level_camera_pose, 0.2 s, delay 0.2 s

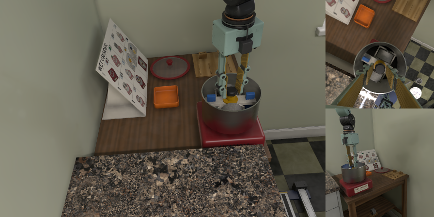R 171 620 726, -1 100 0, 94 1 33, 49. Camera 850, -7 69 72, 100 10 0
R543655431499600500594501533049

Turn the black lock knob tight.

R543655431499600500594501533025
